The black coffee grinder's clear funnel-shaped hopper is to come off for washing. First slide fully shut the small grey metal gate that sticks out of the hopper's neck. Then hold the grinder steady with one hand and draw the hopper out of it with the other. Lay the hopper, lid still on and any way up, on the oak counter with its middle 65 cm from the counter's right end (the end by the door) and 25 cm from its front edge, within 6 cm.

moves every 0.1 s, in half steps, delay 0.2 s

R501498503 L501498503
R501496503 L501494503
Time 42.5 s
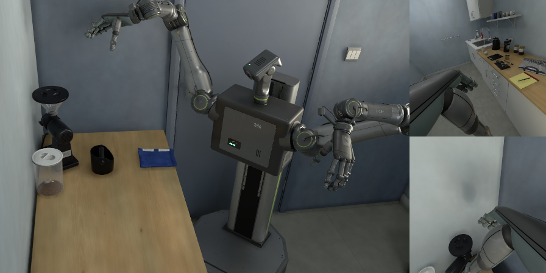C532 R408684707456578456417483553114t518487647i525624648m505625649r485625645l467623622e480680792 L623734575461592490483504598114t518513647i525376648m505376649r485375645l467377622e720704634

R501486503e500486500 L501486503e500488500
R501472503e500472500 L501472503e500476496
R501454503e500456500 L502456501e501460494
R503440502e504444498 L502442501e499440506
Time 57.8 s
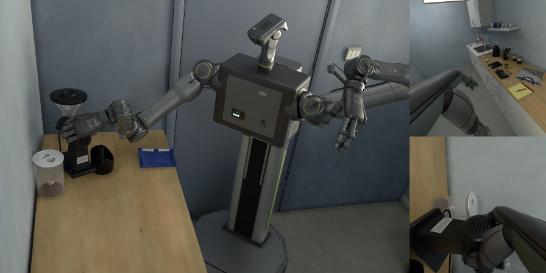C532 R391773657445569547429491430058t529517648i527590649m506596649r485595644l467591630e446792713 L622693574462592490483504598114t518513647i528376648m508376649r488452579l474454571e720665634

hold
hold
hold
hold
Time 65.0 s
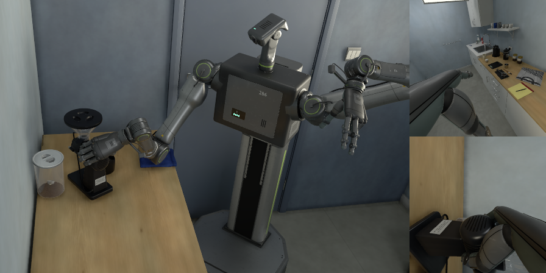C532 R411784638441569542438493422060t529515648i526591649m506595650r485593644l467591630e472805694 L623693574462592490483504598114t518513647i530341628m505327631r488452579l474454571e720665634

R506498501t499501500i500501500m500501500r500502500l500502500 Li500501500
R505500503t499501500m500501500r500502500l500502500 Li500501501
Rt499497500i500504500m500505500r500505500l500506500
R504498505501500498500t493495499i499508499m500509499r500508500l500511500
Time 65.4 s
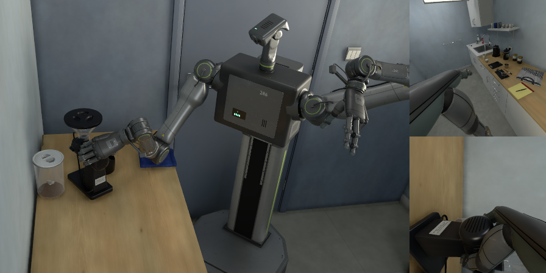C532 R412783637440568542438493422066t530512648i526594649m506597650r485595644l467593630e472805694 L623694574461592490483504598114t518513647i530337624m505327631r488452579l474454571e720664634

Rt489492499i499512499m499510499r500510500l501509500
Rt491493500i499511500m499509500r500511500l500511498
R501498503t495492500i500509500m500509500r500511500l500510497
R501496503t498492500i500508500m500509500r500511500l499510496
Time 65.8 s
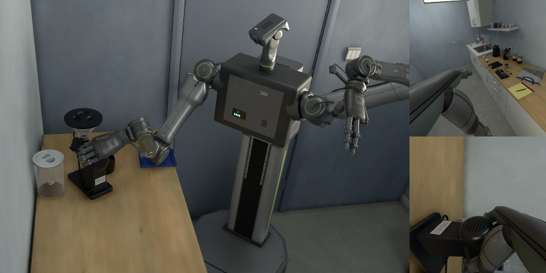C532 R413783637440569542438494422083t521505648i525605649m505607649r485605645l467604630e472805693 L623694574461592490483504598114t518513647i530336624m505327631r488452579l474454571e720664634

R504490500t499491500i500509500m500510499r500510500l500509496 L498498503499504502500
R509482496t500490500i500508501m500510500r501509500l500508496 L489502503498510503500
R517472492t500491499i500509499m500507500r501508500l500507497 L480504502499516506500
R523460486r500505500 L471508501498522508500
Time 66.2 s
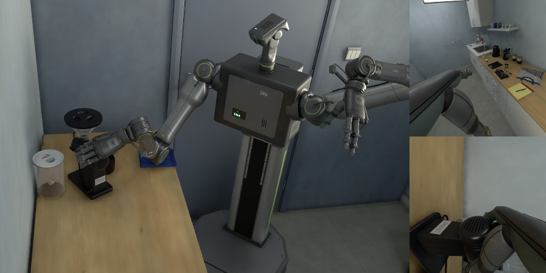C532 R413783637441569542438494422107t518494648i525617649m505619649r485619645l467618625e472805693 L623694574461591490484504599114t518513647i530336624m505327631r488452579l474454571e720665634

R527452483l500502499 L466508502498524511500e501584407
R532438478 L457508502498530511500e492598390
R539426470 L449510499497534512500e490576409
R545408457492498505500 L442510499497536512500
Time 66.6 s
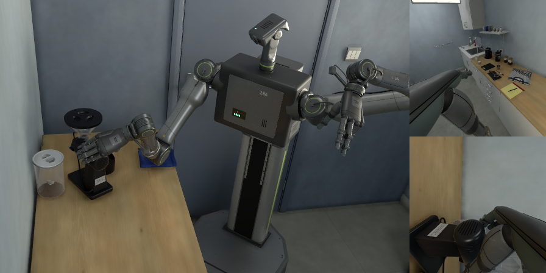C532 R416777635440569542438494422114t518487647i525620650m505624649r485625645l467622623e473803688 L618695574456590494495505600114t518513647i530336624m505327631r488452579l474454571e721673625

R547396447484492511500 L438510502497538512500
R548386438476488516500 L434508504496538514500
R549382432473486514500 L429508501496540514500
R550380430472486511500 L425510501496540514500
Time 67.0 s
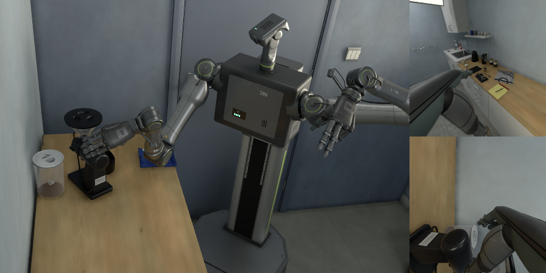C532 R423763628438569537440488421114t518487647i525619650m505624649r485625645l467623622e476796676 L609697574450587502514506599114t518513647i530336624m505327631r488452579l474454571e719685611

R551378433471484508500 L419508502497540512500
R551376435471484506500 L415508504495538511500
R551374440472482504500 L411506504495538511500
R552374443472482499500 L407506506495538511500
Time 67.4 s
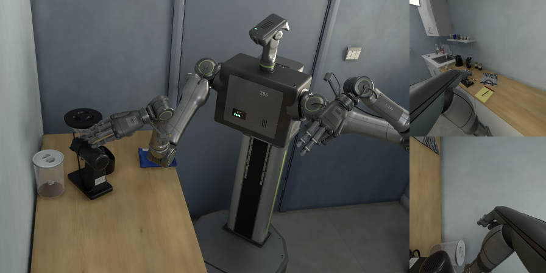C532 R431744615431569522447473419114t518487647i525619650m505624649r485625645l467623622e481788664 L597698574446583511534509594114t518513647i530336624m505327631r488452579l474454571e710701594

R552372445473480498500 L405508505497540512500
R550370449472480497500 L401508508497540512500
R547368454473478495500 L400508507497538512500
R538364460471476494500 L395508511495538511500
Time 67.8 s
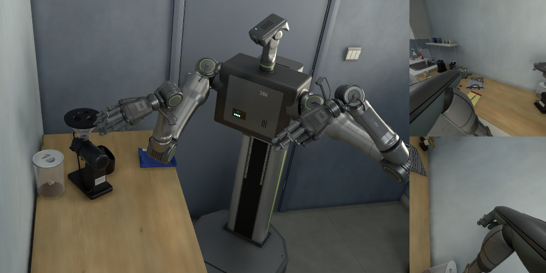C532 R439725605429571505455461420114t518487647i525619650m505624649r485625645l467623622e481775654 L583700574444580522552514584114t518513647i530336624m505327631r488452579l474454571e692717577

R528360466469474493500 L392508511495538511500
R499364478469472490500 L388508514495540511500
R466374494466470486500 L385508516495538511500
R431404514468472483500 L386508517494536510500
